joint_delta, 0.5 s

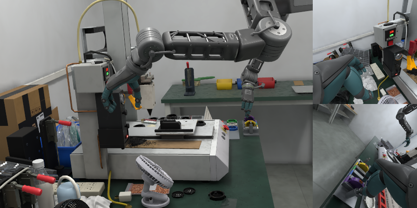R joints 42 51 -111 68 -28 41 24, 283 -297 65, 12 18 -98, -46 88 10, 9, tips 15 29 125, 16 62 127, 7 45 66, -10 42 59. L joints -40 30 63 94 78 -66 -17, 230 690 367, 16 -29 -94, -88 -48 0, 60, tips 15 -9 125, 21 -84 125, 5 -84 125, -13 -85 122. Torso joints 621. Base. Camera -522 1488 629, 60 -76 -24, -79 -61 -7

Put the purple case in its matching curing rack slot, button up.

R510512495520494496509503t501498500i500501500m500500500r500500500 L500500500500500500500501t500500500i500500500m500500500r500500500 B500500500
